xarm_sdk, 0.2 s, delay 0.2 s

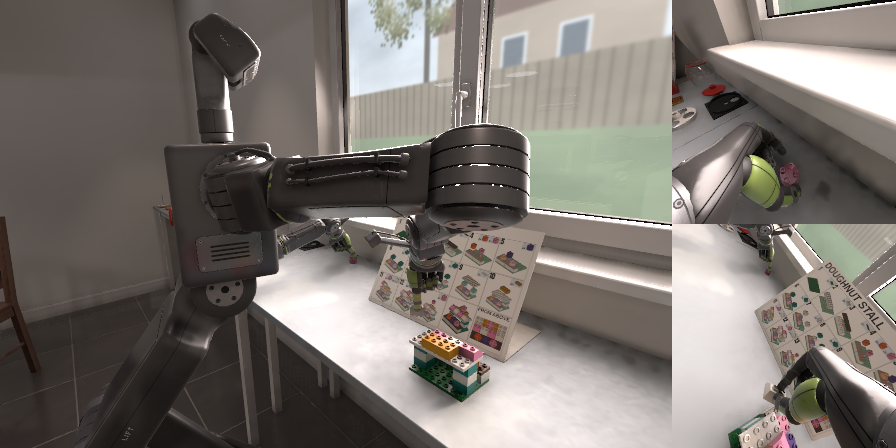R 399 -139 885, 0 0 -100, 57 82 0, 0, tips 16 36 123, 16 55 124, 7 44 67, -10 42 60, -22 40 54. L 522 495 802, 50 -7 -87, -13 -99 0, 30, tips 15 -16 124, 15 -78 126, 6 -44 74, -10 -40 66, -21 -39 60. Base. Camera -19 -738 1234, 35 91 -22, 93 -37 -3
right.set_servo_cartesian([399.4, -139.4, 885.1, -180.0, 0.1, 145.0])
right.set_gripper_position(0)
right.move_thumb(15.6, 36.1, 123.1)
right.move_index(16.3, 55.3, 124.1)
right.move_middle(6.9, 44.4, 67.3)
right.move_ring(-10.0, 41.6, 60.1)
right.move_little(-21.7, 40.0, 54.3)
left.set_servo_cartesian([521.9, 495.0, 801.9, -179.9, -30.0, -7.7])
left.set_gripper_position(267)
left.move_thumb(15.3, -15.6, 124.3)
left.move_index(15.0, -78.0, 125.5)
left.move_middle(6.3, -43.6, 74.0)
left.move_ring(-10.2, -40.4, 65.7)
left.move_little(-21.2, -39.0, 59.6)
base.move(0.0, 0.0, 0.0)

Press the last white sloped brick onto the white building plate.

right.set_servo_cartesian([401.7, -158.4, 893.9, -179.6, 0.4, 127.3])
right.set_gripper_position(1)
right.move_thumb(15.3, 39.0, 122.0)
right.move_index(16.3, 51.9, 122.9)
right.move_middle(6.8, 44.3, 66.6)
right.move_ring(-10.0, 41.7, 60.2)
right.move_little(-20.9, 40.9, 53.8)
left.set_servo_cartesian([521.8, 494.9, 801.9, -179.9, -30.0, -7.7])
left.set_gripper_position(270)
left.move_thumb(15.4, -15.6, 124.3)
left.move_index(14.9, -78.3, 125.5)
left.move_middle(6.3, -43.9, 73.3)
left.move_ring(-10.2, -40.3, 65.1)
left.move_little(-20.8, -39.0, 59.6)
base.move(0.2, -0.1, 0.0)
